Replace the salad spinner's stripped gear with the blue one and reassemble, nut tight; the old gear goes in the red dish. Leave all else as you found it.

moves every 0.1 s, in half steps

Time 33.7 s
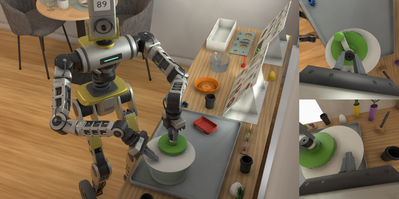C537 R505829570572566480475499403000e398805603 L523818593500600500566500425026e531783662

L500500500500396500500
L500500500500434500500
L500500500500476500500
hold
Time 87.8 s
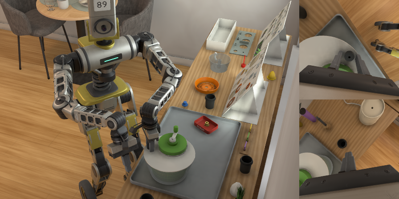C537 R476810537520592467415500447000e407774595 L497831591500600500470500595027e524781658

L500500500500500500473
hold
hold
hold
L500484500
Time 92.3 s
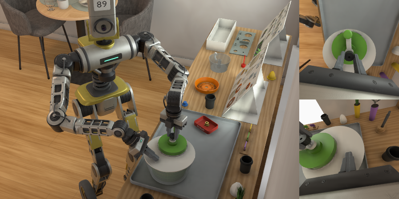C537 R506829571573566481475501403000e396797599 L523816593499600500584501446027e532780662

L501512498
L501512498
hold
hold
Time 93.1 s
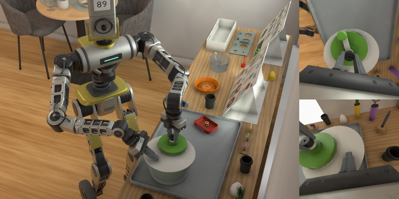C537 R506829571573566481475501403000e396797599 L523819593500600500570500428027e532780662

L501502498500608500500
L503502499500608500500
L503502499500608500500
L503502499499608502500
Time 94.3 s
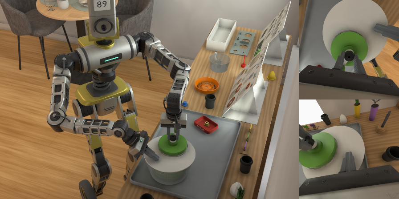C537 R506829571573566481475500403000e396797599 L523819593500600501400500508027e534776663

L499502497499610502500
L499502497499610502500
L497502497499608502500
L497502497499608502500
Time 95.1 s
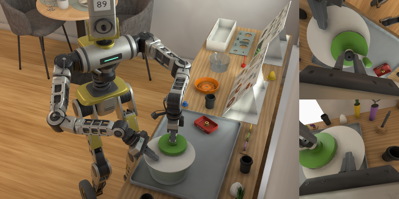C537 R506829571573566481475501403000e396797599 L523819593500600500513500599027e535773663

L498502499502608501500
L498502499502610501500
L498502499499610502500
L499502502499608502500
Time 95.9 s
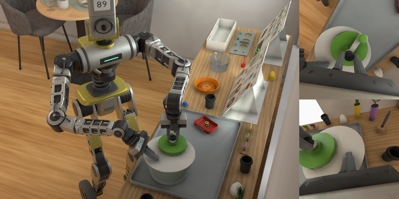C537 R506829571573566481475501403000e396797599 L523819593500600500600500504027e535771663

hold
L500502500500496500510
L500502500500486500509
L503500499500450500500e498512499
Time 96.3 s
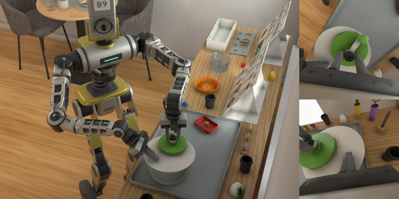C537 R506829571573566481475501403000e396797599 L523819593500600500600500509036e535772664

L503500499502412501500
L500502500502394501500
L501500498500390500500
L501500498500390500500
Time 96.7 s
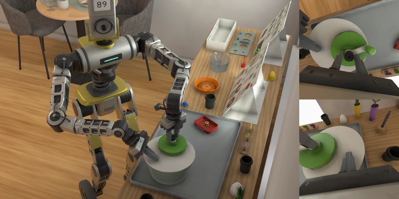C537 R506829571573566481475501403000e396797599 L523819593500600500569500573036e535774663

L500500500500390500500
L500502500500388500500
L503502499500388500500
L501500498502390501500
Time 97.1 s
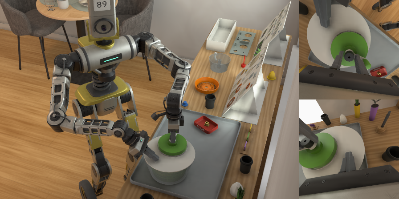C537 R506829571573566481475501403000e396797599 L523819593500600500493500600036e535774663

L500500500502390501500
L500502500501390498500
L501502498501390498500
L501500498500390500500
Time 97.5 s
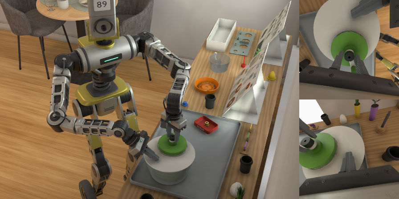C537 R506829571573566481475501403000e396797599 L523819593500600500422500563036e534775663

L500500500500388500500
L500502500500388500500
L501502498500390500500e495512496
L501500498500390500500
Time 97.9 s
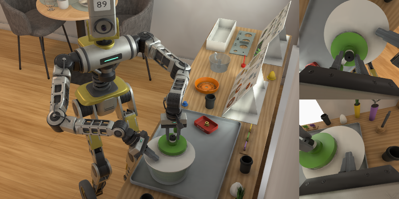C537 R506829571573566481475501403000e396797599 L523819593500600500401500485036e534776663

L500500500502390501500
L500500500502390501500
L501502498500390500500
L501502498501390498500
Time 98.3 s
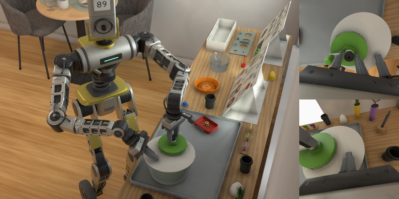C537 R506829571573566481475501403000e396797599 L523819593499600500444500417036e533778663

L500502500503388499500
L498502499502388501500
L501500498500396500464
L501500498500432500500
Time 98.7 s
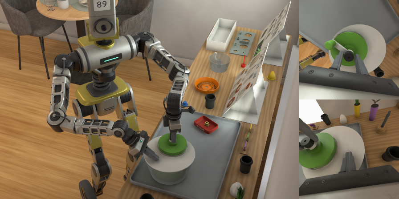C537 R506829571573566481475501403000e396797599 L523819593500600500521500402027e533779663

L501500498500480500500
L501502498500540500500
L501502498500588500500
L500502500500608500500
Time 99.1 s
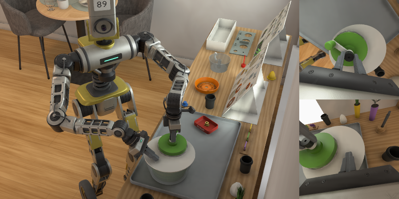C537 R506829571573566481475501403000e396797599 L523819593500600500500500400027e533778663

L500502500500610500500
L500502500500612500500e500502500
L500502500499612502500
L500502500499612502500
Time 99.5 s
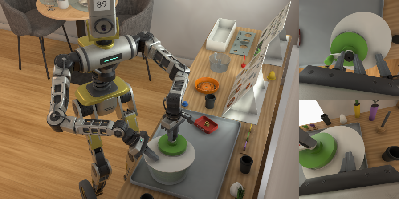C537 R506829570573566481475501403000e396797599 L523819593500600500434500425027e533778663

L500502500499612502500
L500502500499612502500
L500502500499612502500
L500502500499612502500
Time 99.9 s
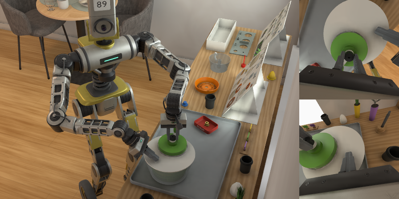C537 R506829571573566481475501403000e396797599 L523819593500600500400500509027e534776663

L500502500499612502500
L502502501499612502500
L502502501499612502500
L502502501500612500500
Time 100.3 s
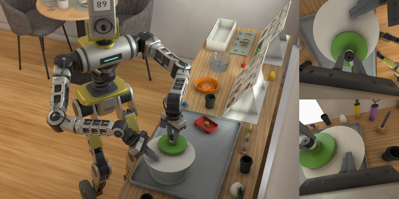C537 R506829571573566481475501403000e396797599 L523819593500600500440500580027e535775663

L502502501500612500500
L503502499502612501500
L503502499502612501500
L503502499500612500500
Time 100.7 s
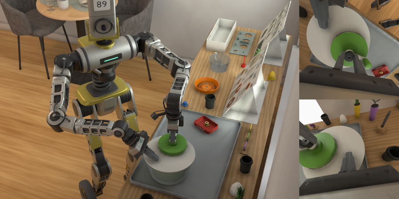C537 R506829571573566481475501403000e396797599 L523819593500600500519500598027e535773663

L503502499500612500500
L503502499500610500500
L503502499500610500500
L501502498500612500500
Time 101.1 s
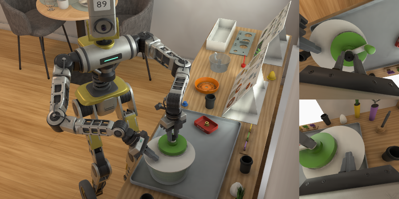C537 R506829571573566481475501403000e396797599 L523819593500600500579500561027e535772663

L501502498500606500500
L501502498500566500500
L501500498500524500500
hold
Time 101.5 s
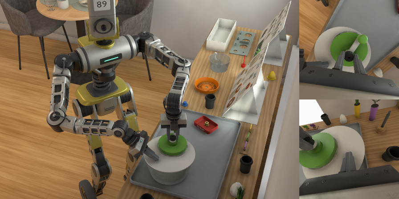C537 R506829571573566481475501403000e396797599 L523819593500600500600500504027e535772663

hold
L501500498500496500510
L501500498500486500509
L501502498500450500500
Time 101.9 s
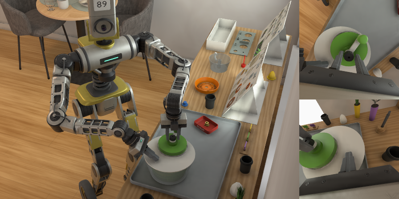C537 R506829571573566481475501403000e396797599 L523819593500600500600500507037e535772663

L500502500500412500500e500510500
L500502500500394500500
L500502500500390500500
L501500498502390501500
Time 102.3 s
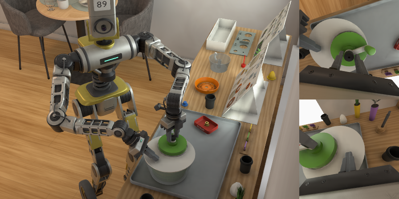C537 R506829571573566481475501403000e396797599 L523819593500600500569500573036e535773664

L501500498502390501500
L501502498500388500500
L500502500500388500500
L500500500500390500500
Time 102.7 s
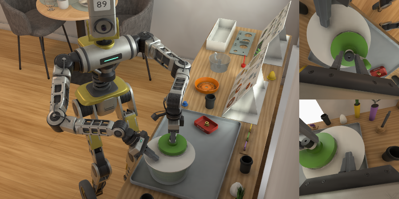C537 R506829571573566481475501403000e396797599 L523819593500600500503500600036e535774663

L500500500500390500500
L501502498500390500500e498510499
L503502499502390501500
L500502500502388501500
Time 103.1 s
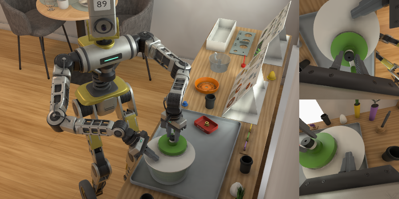C537 R506829571573566481475501403000e396797599 L523819593499600500422499563036e534775663

L500500500501388498500
L501500498501390498500
L501502498500390500500
L500502500500390500500
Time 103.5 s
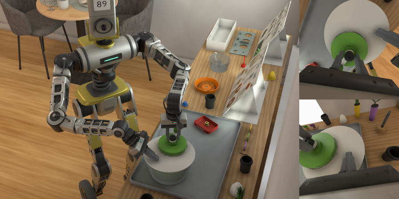C537 R506829571573566481475501403000e396797599 L523819593500600500400500495036e534776663

L500502500502390501500
L501500498502388501500e493512497
L501502498500388500500
L500502500500390500500
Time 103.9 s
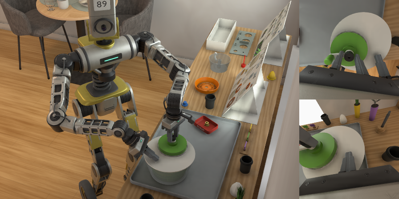C537 R506829571573566481475501403000e396797599 L523819593499600500436500423036e533778663

L500500500502390501500
L501500498503390499500
L501502498501390498500
L500502500500390500500
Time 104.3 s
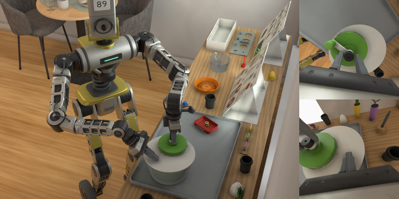C537 R506829571573566481475501403000e396797599 L523819593500600500523500403036e533779663

L500500500500396500464
L501500498502432501500
L501502498500478500500
L501502498500538500500
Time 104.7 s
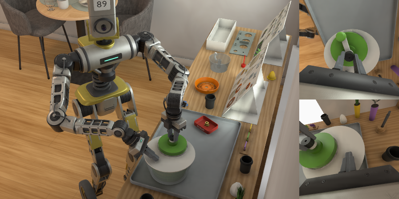C537 R506829571573566481475501403000e396797599 L523819593500600500567500426026e532780663

L501502498500588500500
L501502498500608500500
L501502498500612500500
L500502500500612500500
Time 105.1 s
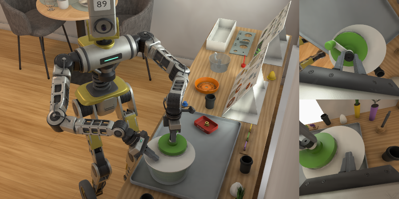C537 R506829571573566481475501403000e396797599 L523819593500600500500500400026e533778663

L500502500500612500500
L500502500500612500500e501498498
L500502500499612502500
L500502500499612502500
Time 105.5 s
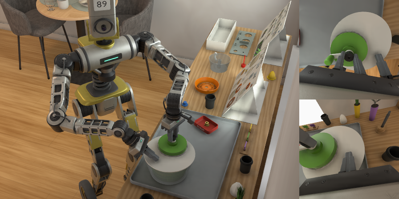C537 R506829571573566481475501403000e396797599 L523819593500600500426500433026e533777663

L500502500500612500500
L500502500500612500500
L500502500499612502500
L500502500499612502500
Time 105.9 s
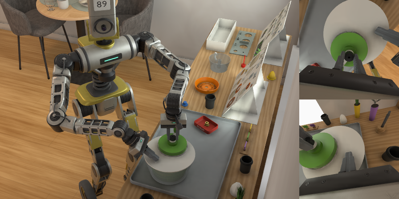C537 R506829571573566481475501403000e396797599 L523819593500600500400500509026e534776663

L500502500500612500500
L502502501500612500500
L502502501499612502500
L502502501502612501500
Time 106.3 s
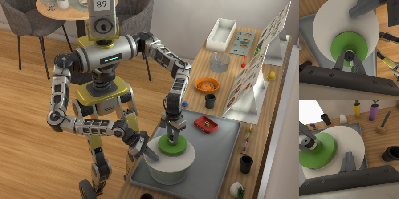C537 R506829571573566481475501403000e396797599 L523819593500600500440500580026e535774663

L502502501500612500500
L503502499500612500500
L503502499500612500500
L503502499500610500500
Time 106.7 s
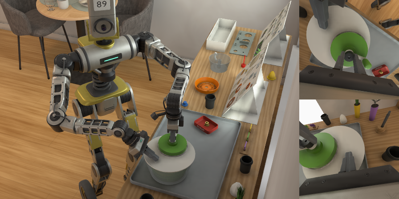C537 R506829571573566481475501403000e396797599 L523819593500600500509500600026e535773664

L503502499500610500500e499500497
L503502499500612500500
L501502498500612500500
L501502498500612500500
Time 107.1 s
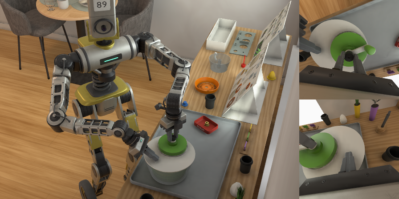C537 R506829571573566481475501403000e396797599 L523819593500600500585500552026e535773663

L501502498499604502500
L501502498499566502500
L501502498500524500500
hold
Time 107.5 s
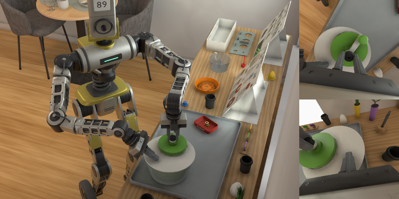C537 R506829571573566481475501403000e396797599 L523819593500600500600500505026e535772663

hold
L501502498500498500510
L501502498500488500500
L501502498500450500500
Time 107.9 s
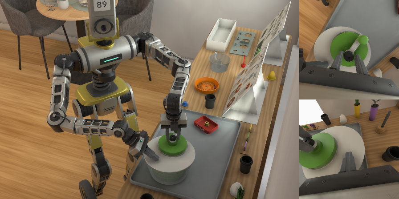C537 R506829571573566481475501403000e396797599 L523819593500600500600500508036e535772663

L501500498500410500500
L500500500500394500500
L500500500500390500500
L500502500500388500500
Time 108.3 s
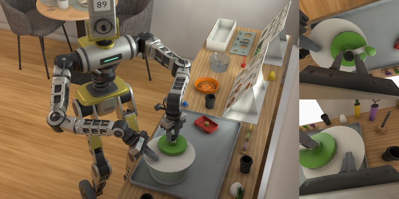C537 R506829571573566481475501403000e396797599 L523819593500600500569500573036e535772663

L501502498500390500500e496514498
L501502498500390500500
L500502500500390500500
L500500500502390501500
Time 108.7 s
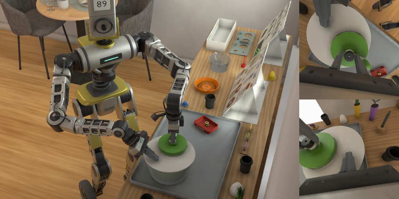C537 R506829570573566481475501403000e396797599 L523819593500600500493500600036e535775663

L501500498502388501500
L501502498500388500500
L500502500500390500500
L501500498500390500500
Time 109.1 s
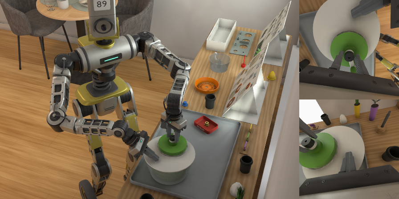C537 R506829571573566481475501403000e396797599 L523819593500600500429500570036e534775663

L501500498500390500500
L500502500501390498500
L500502500501388498500
L501500498500388500500
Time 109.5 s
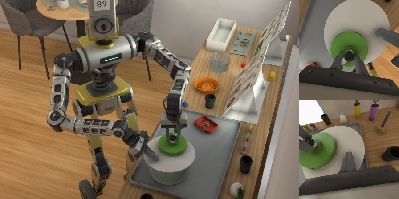C537 R506829571573566481475501403000e396797599 L523819593500600500401500485036e534776663

L501500498502390501500
L500502500502390501500
L500502500500390500500
L501500498500390500500e496512498
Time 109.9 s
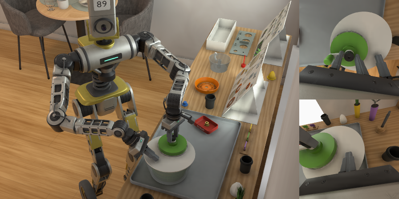C537 R506829571573566481475501403000e396797599 L523819593500600500444500417036e534777663

L501500498500390500500
L500502500502388501500
L500502500503388499500
L501502498501390498500
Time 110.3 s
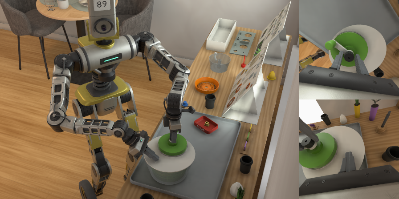C537 R506829571573566481475501403000e396797599 L523819593500600500523501403036e533780663

L501500498500398500464
L500500500500432500500
L500502500500478500500
L500502500502538501500
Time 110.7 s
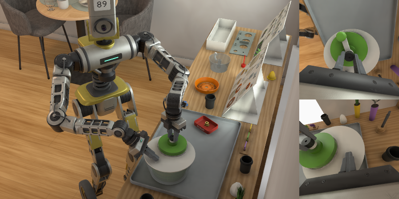C537 R506829571573566481475501403000e396797599 L523819593500600500567500425026e532780663

L500502500502586501500
L500502500500608500500
L500502500499612502500
L500502500500612500500
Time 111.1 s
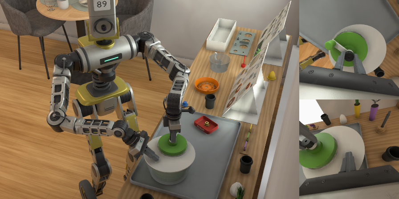C537 R506829571573566481475501403000e396797599 L523819593500600500501500400026e533779663

L500502500500612500500
L500502500500612500500
L500502500500612500500e500502500
L500502500500612500500
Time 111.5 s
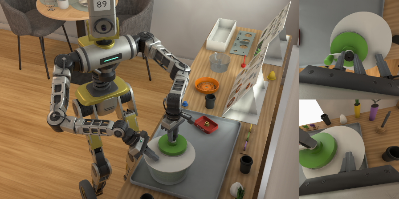C537 R506829571573566481475501403000e396797599 L523819593500600500434500425026e534777663

L500502500499612502500
L500502500499612502500
L500502500500612500500
L500502500500612500500
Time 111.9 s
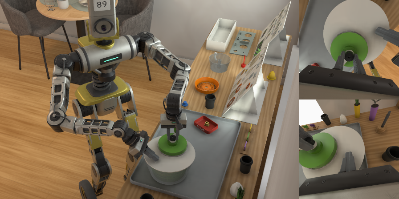C537 R506829571573566481475501403000e396797599 L523819593500600500400500509026e534776663

L500502500499612502500
L500502500499612502500
L500502500499612502500
L500502500500612500500
